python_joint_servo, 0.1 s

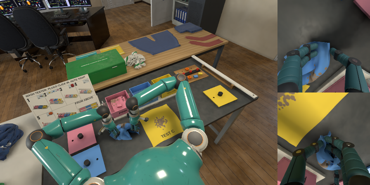R joints 129 56 -79 125 105 -85 -44, 380 -57 50, -1 0 -100, -76 65 1, 1, tips 0 -9 143, 12 9 145, -12 9 145. L joints 131 62 -91 119 -77 77 113, 432 96 17, -1 -1 -100, 86 51 -1, 31, tips 0 24 145, 12 -23 146, -12 -24 146. Torso joints 336. Base. Camera -85 67 850, 66 -24 -71, -42 -90 -9
right.servo_j([2.247, 0.985, -1.377, 2.175, 1.829, -1.477, -0.762])
right.gripper.move(0.001)
right.move_thumb(0.000, -0.009, 0.143)
right.move_index(0.012, 0.009, 0.145)
right.move_middle(-0.012, 0.009, 0.145)
left.servo_j([2.284, 1.089, -1.595, 2.084, -1.349, 1.339, 1.972])
left.gripper.move(0.031)
left.move_thumb(0.000, 0.024, 0.145)
left.move_index(0.012, -0.023, 0.146)
left.move_middle(-0.012, -0.024, 0.146)
torso.move(0.336)
base.move(0.000, 0.000, 0.000)

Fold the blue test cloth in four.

right.servo_j([2.247, 0.985, -1.378, 2.173, 1.829, -1.477, -0.763])
right.gripper.move(0.000)
right.move_thumb(0.000, -0.003, 0.141)
right.move_index(0.012, 0.005, 0.144)
right.move_middle(-0.012, 0.005, 0.143)
left.servo_j([2.282, 1.087, -1.599, 2.084, -1.354, 1.340, 1.974])
left.gripper.move(0.017)
left.move_thumb(0.000, 0.016, 0.142)
left.move_index(0.012, -0.016, 0.145)
left.move_middle(-0.012, -0.017, 0.144)
